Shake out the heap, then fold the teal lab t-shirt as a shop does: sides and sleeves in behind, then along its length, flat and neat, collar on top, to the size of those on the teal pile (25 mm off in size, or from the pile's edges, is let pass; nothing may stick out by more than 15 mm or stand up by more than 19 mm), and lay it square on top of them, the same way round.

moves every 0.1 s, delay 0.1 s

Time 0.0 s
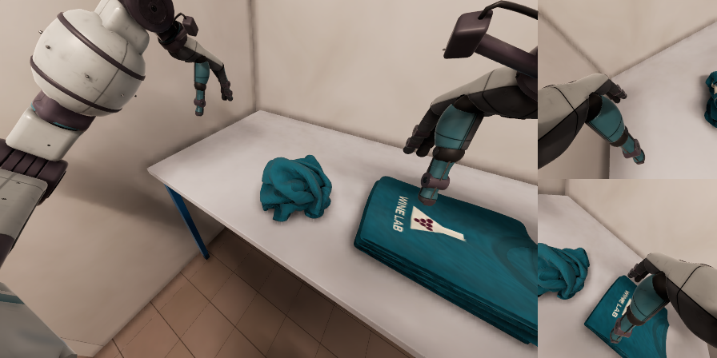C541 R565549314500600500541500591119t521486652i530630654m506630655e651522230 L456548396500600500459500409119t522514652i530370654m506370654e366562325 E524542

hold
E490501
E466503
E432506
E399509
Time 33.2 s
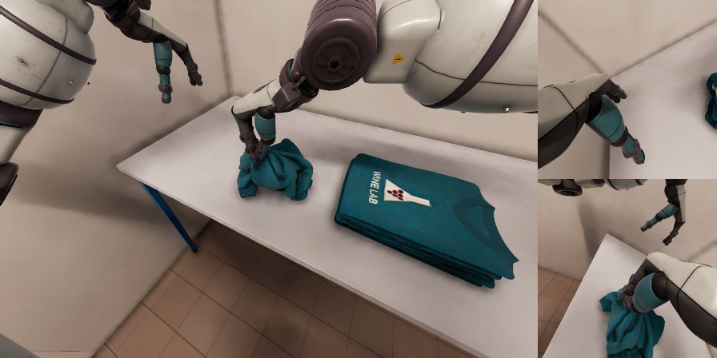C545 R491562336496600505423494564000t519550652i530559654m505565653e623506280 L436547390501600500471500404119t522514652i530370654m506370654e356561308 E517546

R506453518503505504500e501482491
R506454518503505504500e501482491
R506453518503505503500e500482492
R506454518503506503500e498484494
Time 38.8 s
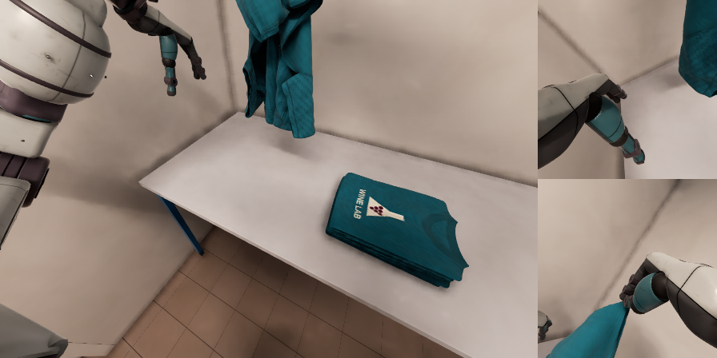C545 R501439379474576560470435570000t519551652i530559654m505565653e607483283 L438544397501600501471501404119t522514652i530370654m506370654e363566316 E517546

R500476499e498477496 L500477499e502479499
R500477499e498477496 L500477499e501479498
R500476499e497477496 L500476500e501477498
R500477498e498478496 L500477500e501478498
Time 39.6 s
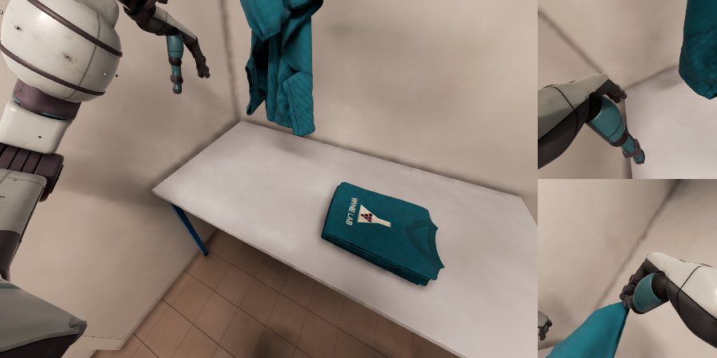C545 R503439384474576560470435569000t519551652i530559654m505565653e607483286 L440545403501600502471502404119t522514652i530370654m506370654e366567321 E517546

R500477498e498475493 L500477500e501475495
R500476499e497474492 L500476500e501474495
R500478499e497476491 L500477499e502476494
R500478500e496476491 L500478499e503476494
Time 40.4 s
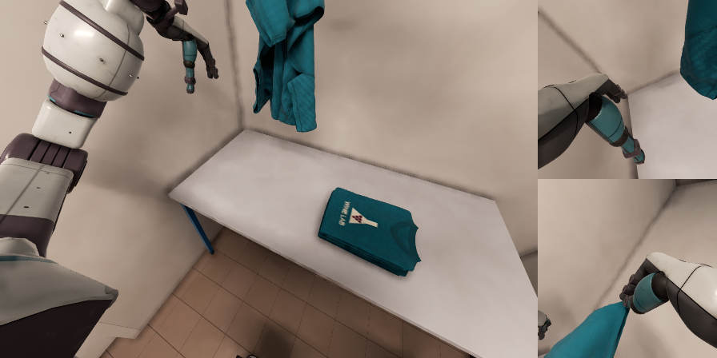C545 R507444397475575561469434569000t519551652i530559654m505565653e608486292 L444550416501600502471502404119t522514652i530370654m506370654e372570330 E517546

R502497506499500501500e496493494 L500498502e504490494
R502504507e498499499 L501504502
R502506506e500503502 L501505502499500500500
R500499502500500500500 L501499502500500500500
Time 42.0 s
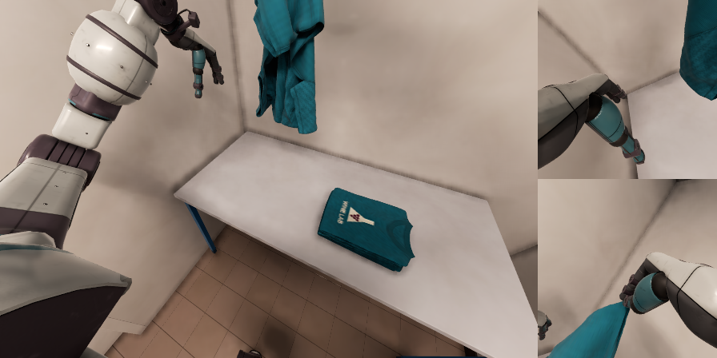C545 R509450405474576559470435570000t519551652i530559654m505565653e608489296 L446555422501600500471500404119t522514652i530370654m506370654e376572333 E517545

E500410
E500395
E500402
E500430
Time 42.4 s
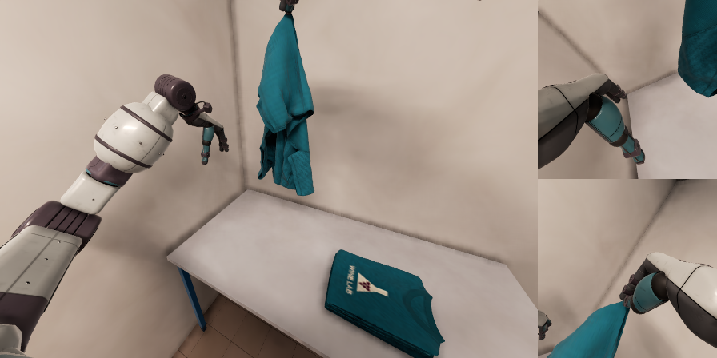C525 R510457403474576559470435570000t519551652i530559654m505565653e608496293 L446562420501600500471500404119t522514652i530370654m506370654e375579330 E517525

hold
hold
hold
hold
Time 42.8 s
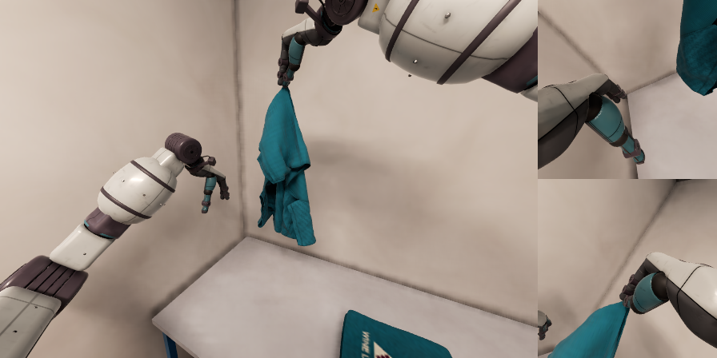C514 R510461403474576559470435570000t519551652i530559654m505565653e608500293 L446566420501600500471500404119t522514652i530370654m506370654e376583330 E517515

hold
hold
hold
hold
hold
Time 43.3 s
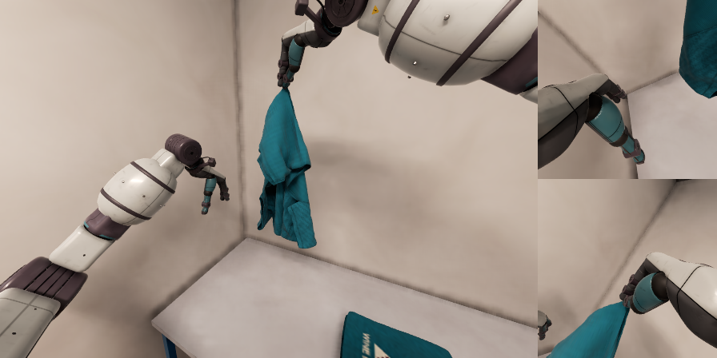C514 R510461403474576559470435570000t519551652i530559654m505565653e608500293 L446566420501600500471500404119t522514652i530370654m506370654e376583330 E517514

R502499499500502500500
R504499499500504500500
R506498497500507500500
R508498496500510500500
R509498495500512499500
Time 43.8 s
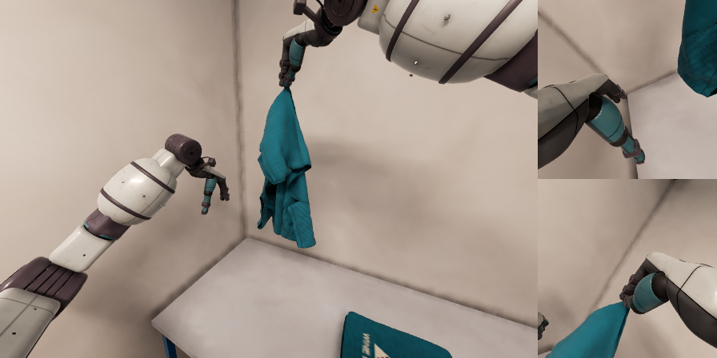C514 R511461402477576560474435572000t519551652i530559654m505565654e609499291 L446566420501600500471500404119t522514652i530370654m506370654e375583330 E517514

R510498495500513499500
R510499496500514500500
R510498496500514500500
R511499496500514499500
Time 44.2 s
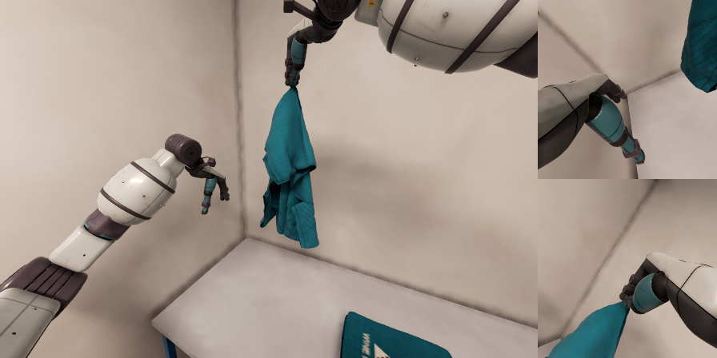C514 R516460401488576564487435575000t518551652i530559654m505565654e608494288 L446566420501600500471500404119t522514652i530370654m506370654e376583330 E517514

R511498496500514499500
R510498496500514499500
R510498496500514500500
R510498496500514500500
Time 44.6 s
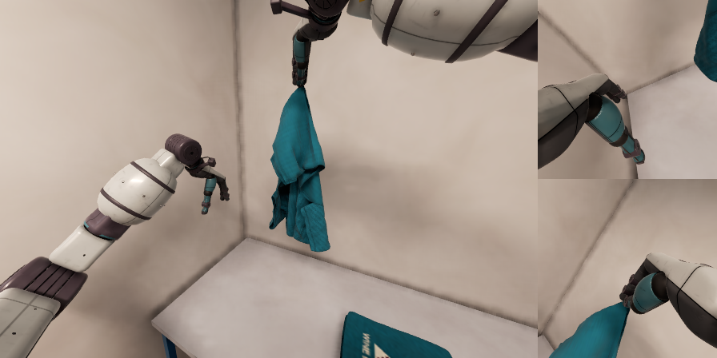C514 R521460400501576565502435576000t518551652i530559654m505565654e606489286 L446566420501600500471500404119t522514652i530370654m506370654e375583330 E517514

R510499496500514499500
R510498496500514499500
R511499497500514499500
R511498497500513500500
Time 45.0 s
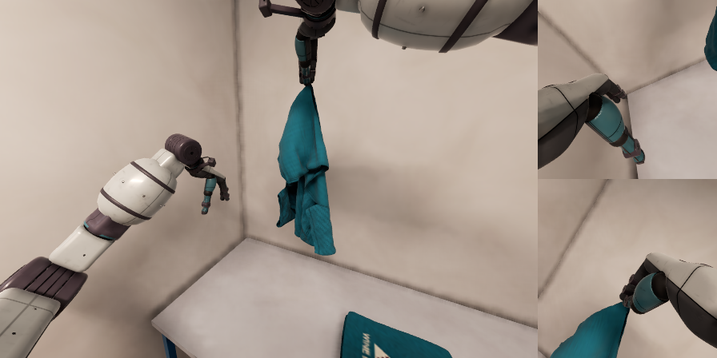C514 R526460398514576563517435574000t518551652i530559654m505565654e602484285 L446566420501600500471500404119t522514652i530370654m506370654e375583330 E517514

R510499497499513500500
R510498497499514499500
R510498497500514499500
R510499497500514499500
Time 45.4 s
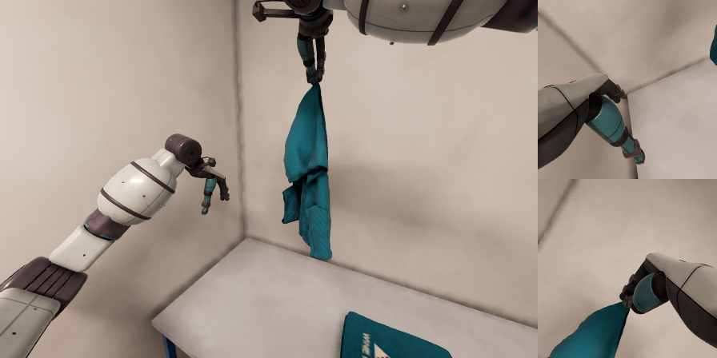C514 R531459397525577559531436570000t518551652i530559654m505565654e597480284 L446566420501600500471500404119t522514652i530370654m506370654e375583330 E517514

R510499497500514500500
R511498497500514500500
R511498497500514499500
R511499497499514499500
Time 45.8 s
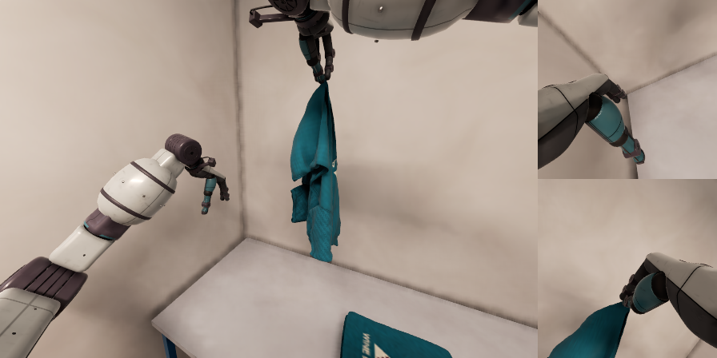C514 R536459395536577553544436563000t518551652i530558654m505566654e592476284 L446566420501600500471500404119t522514652i530370654m506370654e376583330 E517514

R510499497500514499500
R510499498500514499500e483490499
R511499498500514500500e481486496
R511498497500514500500e480488496
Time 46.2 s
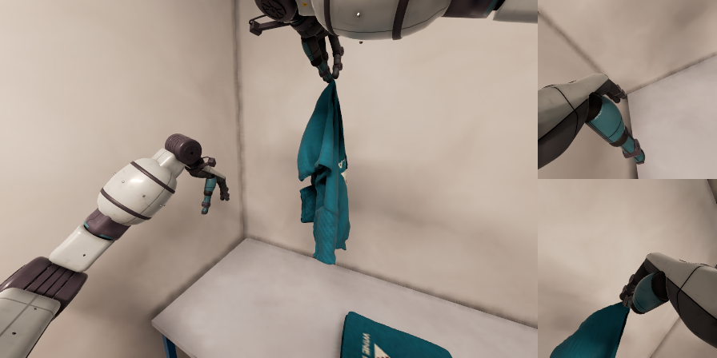C514 R541459394546576545555435553000t518551652i530558654m505566654e585473285 L446566420501600500471500404119t522514652i530370654m506370654e375583330 E517514

R511497497500513500500e480491500
R511499498499513499500e480492499
R511499498499514499500e477490497
R510498498500513499500e478492499
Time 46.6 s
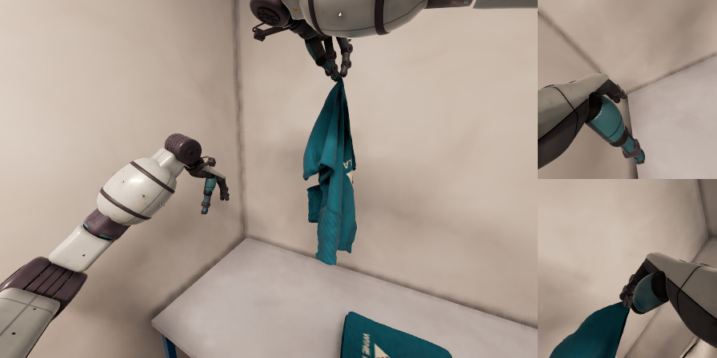C514 R546458393554577535564436542000t518551652i530558654m505566654e577469284 L446566420501600500471501404119t522514652i530370654m506370654e375583330 E517514

R509499498500511500500
R507499499500509500500
R506498499500506500500
R503500499500503499500
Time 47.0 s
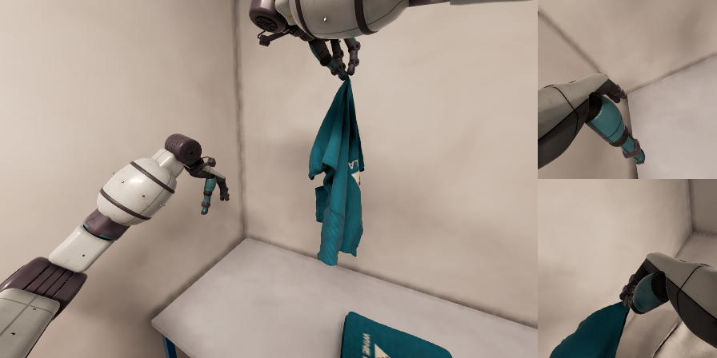C514 R550458391559577526570436531000t518551652i530558654m505566654e570467284 L446566419501600500471500404119t522514652i530370654m506370654e376583330 E517514

R501500499
hold
hold
hold
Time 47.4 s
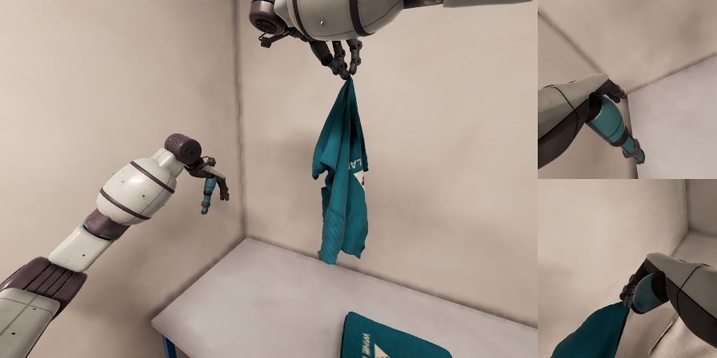C514 R551458391560576524571435529000t518551652i530558654m505566654e569467284 L446566419501600500471500404119t522514652i530370654m506370654e375583330 E517514

hold
hold
hold
hold
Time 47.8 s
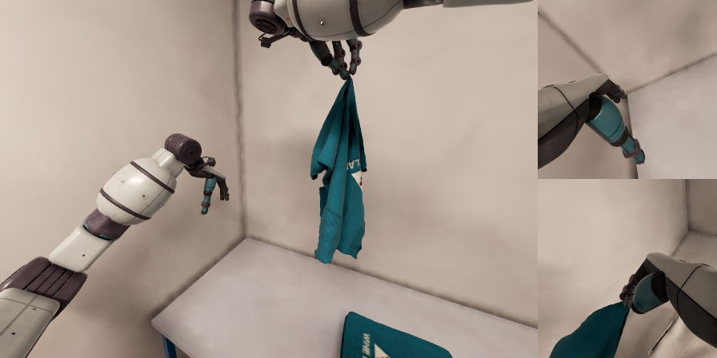C514 R551458391560576524571435529000t518551652i530558654m505566654e569467284 L446566419501600500471500404119t522514652i530370654m506370654e375583330 E517514

hold
hold
hold
hold
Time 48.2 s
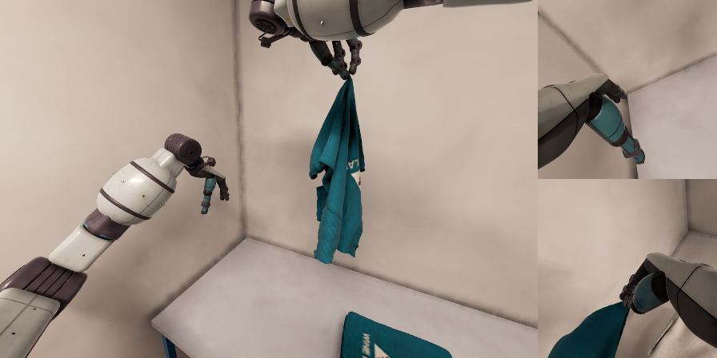C514 R551458391560576524571435529000t518551652i530558654m505566654e569467284 L446566419501600500471500404119t522514652i530370654m506370654e375583330 E517514

hold
hold
hold
hold
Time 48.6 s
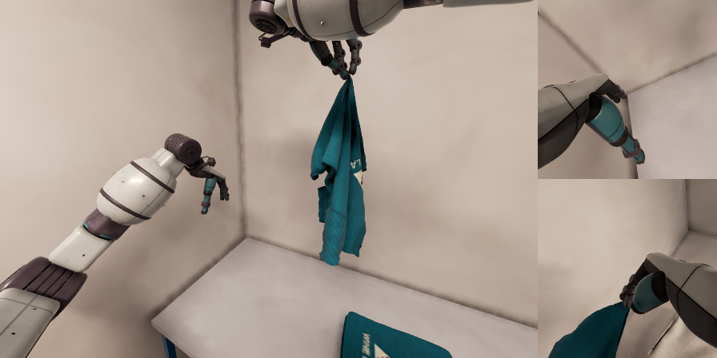C514 R551458391560576524571435529000t518551652i530558654m505566654e569467284 L446566419501600500471500404119t522514652i530370654m506370654e375583330 E517514

hold
hold
hold
hold
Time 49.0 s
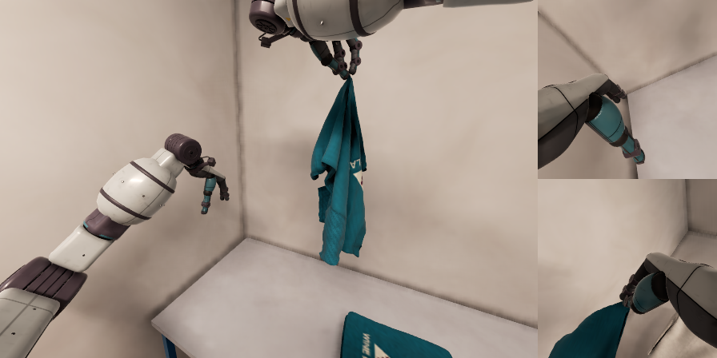C514 R551458391560576524571435529000t518551652i530558654m505566654e569467284 L446566419501600500471500404119t522514652i530370654m506370654e375583330 E517514

hold
hold
hold
hold
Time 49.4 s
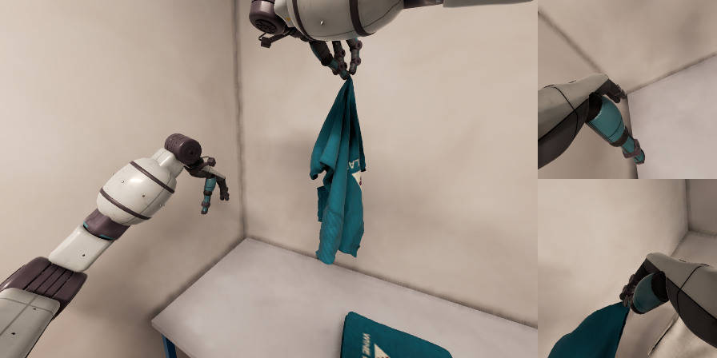C514 R551458391560576524571435529000t518551652i530558654m505566654e569467284 L446566419501600500471500404119t522514652i530370654m506370654e375583330 E517514

hold
hold
hold
hold
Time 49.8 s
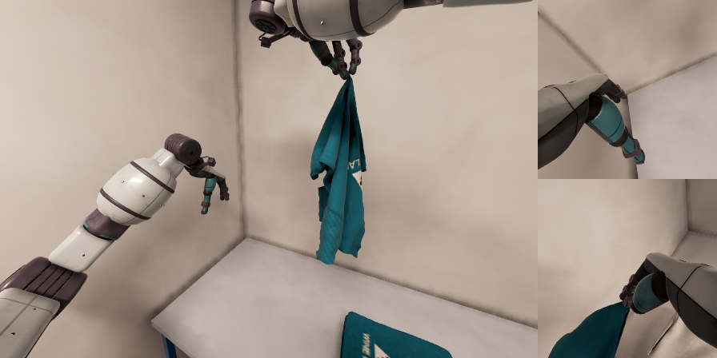C514 R551458391560576524571435529000t518551652i530558654m505566654e569467284 L446566419501600500471500404119t522514652i530370654m506370654e375583330 E517514

hold
L502502498500500497500t500499500i500501500m500501500
L505504496500499494500t500496501i500504501m500504500
L508507493499498490500t500493501i500507501m500508500
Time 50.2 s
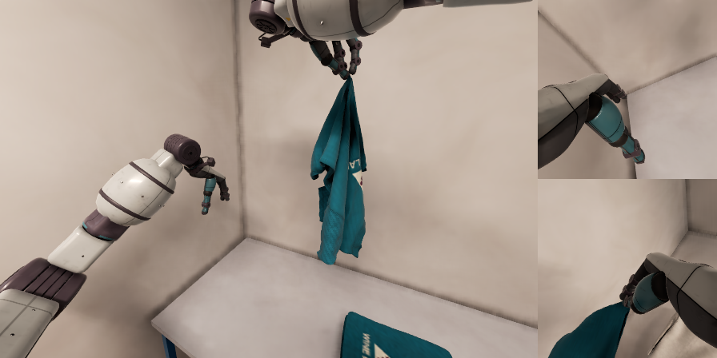C514 R551458391560576524571435529000t518551652i530558654m505566654e569467284 L447566419503600500471501404119t522513652i530371654m506370654e375583330 E517514

L511508491499498487500t500491501i500509501m500510500
L513510490499498485500t500490500i500510500m500511500
L515511489499498483500t500490500i500510500m500511500
L515512488499498482500t499489500i500510500m500511500
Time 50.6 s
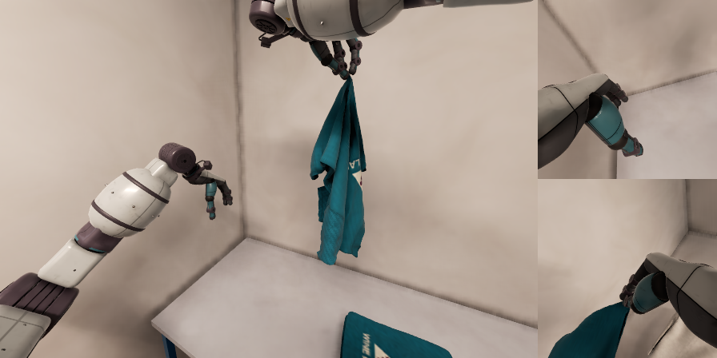C514 R551458391560576524571435529000t518551652i530558654m505566654e569467284 L452570415521598500474505404098t522502653i530383655m506382654e373589326 E517514

L516513487499497482500t499489500i500510500m500511500
L516513488498497482500t500489500i500511500m500511500
L516513488498498482500t500489500i500511500m500510500
L516513488499498482500t501493500i500504500m500502500
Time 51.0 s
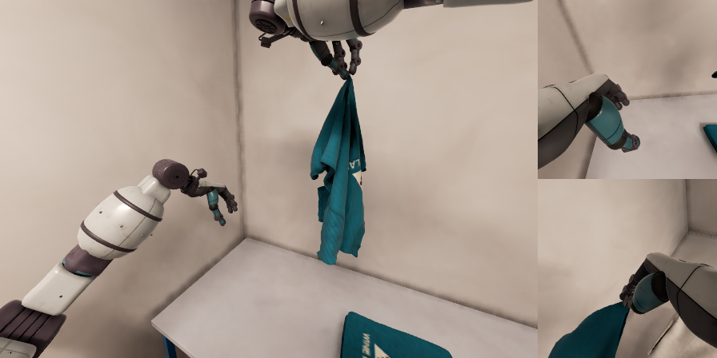C514 R551458391560576524571435529000t518551652i530558654m505566654e569467284 L460574410546589499480510403072t521488653i530396655m506396654e370600319 E517514

L516513488499498482500t500501500m500501500
L516513488499497482500t500501500i500501500m500502500
L516514488499497483500t500498500i500503500m500501500
L516514487499498483500t501484499i500511499m500505499
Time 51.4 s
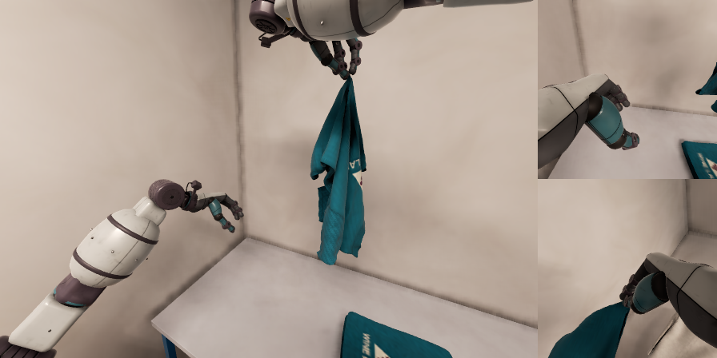C514 R551458391560576524571435529000t518551652i530558654m505566654e569467284 L468579405567575500486513402066t521486653i530400655m506400654e371613310 E517514

L517514487498498482500t500499500i500501500m500501500
L517514488498498482500t500501500m500501500
L517515488499498482500
L517514488499498482500
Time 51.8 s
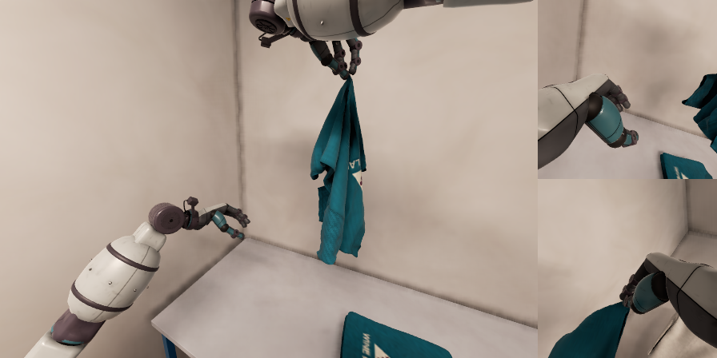C514 R551458391560576524571435529000t518551652i530558654m505566654e569467284 L475584401583556501492514401059t522481653i530403655m506402654e375628300 E517514

L518514488499497482500
L518514488499497482500
L518514487499497482500e534539469
L518515487499498482500e536537468
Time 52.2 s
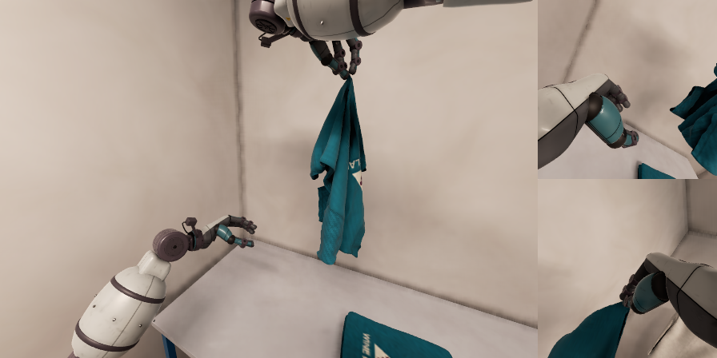C514 R551458391560576524571435529000t518551652i530558654m505566654e569467284 L483589396594533504500513401060t522482653i530402655m506402654e385644288 E517514

L519514487499498483500e537534468
L519515488499498483500
L519514488499497482500
L519515488499497482500
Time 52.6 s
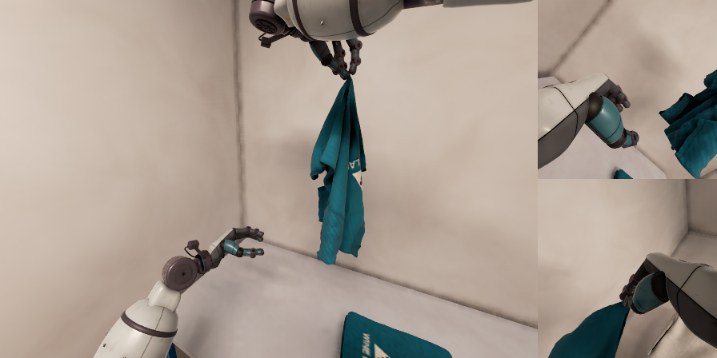C514 R551458391560576524571435529000t518551652i530558654m505566654e569467284 L491594391599509507506511401060t522482653i530402655m506402654e400659275 E517514

L519515487499498482500
L519514487499498482500
L519514488499498482500
L520514487499498482500e524511470
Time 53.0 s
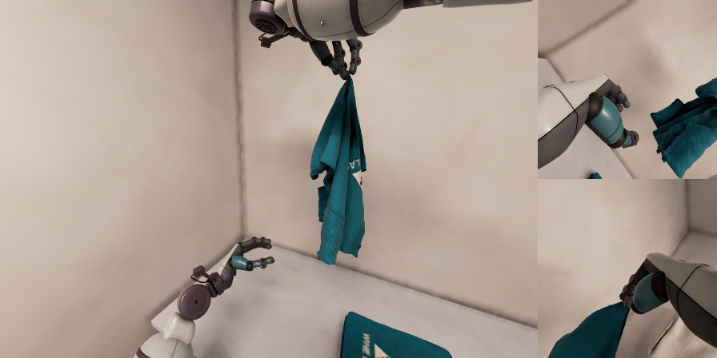C514 R551458391560576524571435529000t518551652i530558654m505566654e569467284 L498599386598484510512507401060t522482653i530402655m506402654e416668261 E517514

L520514488499497482500e510506475
L518514489499497484500e507504479
L516512490499498485500e508503483
L513509492499499488500e511503487
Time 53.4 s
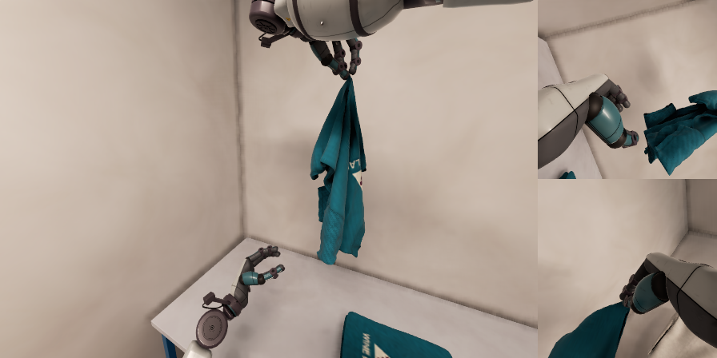C514 R551458391560576524571435529000t518551652i530558654m505566654e569467284 L506603381591461514517503401060t522482653i530402655m506402654e423672250 E517514

L510507494499499492500e513503489
L505504497e511503493
L502501499500500498500e505501498
L500500500e500500501
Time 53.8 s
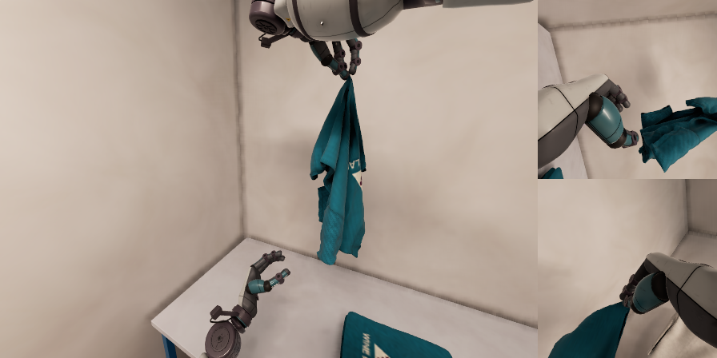C514 R551458391560576524571435529000t518551652i530558654m505566654e569467284 L509605379587452516518500402060t522482653i530402655m506402654e427673245 E517514

Le499500501
Le499500500
Le500500500
L500500500
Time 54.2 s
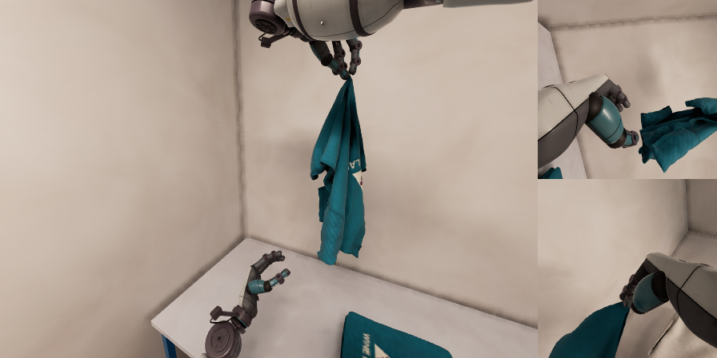C514 R551458391560576524571435529000t518551652i530558654m505566654e569467284 L509605379586452516518500402060t522482653i530402655m506402654e427673245 E517514

hold
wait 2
R500500500
R500500500
hold
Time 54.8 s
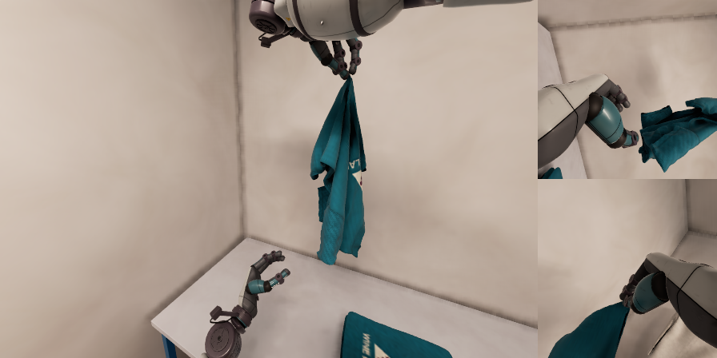C514 R551458391560576524571435529000t518551652i530558654m505566654e569467284 L509605379586452516518500402060t522482653i530402655m506402654e428673245 E517514

hold
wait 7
L504498502500502500500t500499500i500502500m500501500e492498509
L508497505500505500500t500495500i500505500m500505500e486496518
L513495509500508501500i500505500m500508500e489495526
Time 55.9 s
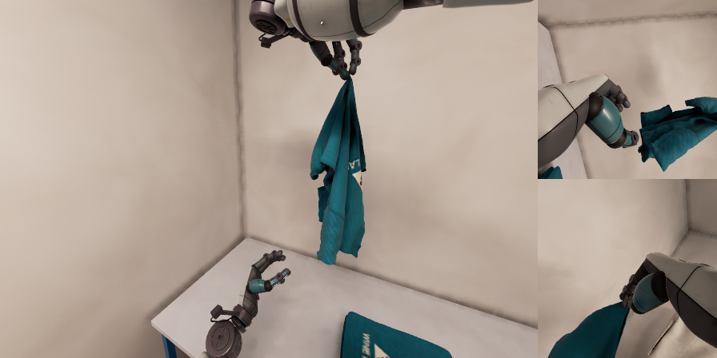C514 R551458391560576524571435529000t518551652i530558654m505566654e569467285 L510605380586452514516500401059t522482653i530403655m506402654e427673246 E517514

L517495512500511501500i500506500m500505500e497496529
L521493513500512500500t500496500i500506500m500505500e501495534
L523493515500513500500m500503500e503494537
L524492515500514500500t500496500m500503500e505492539
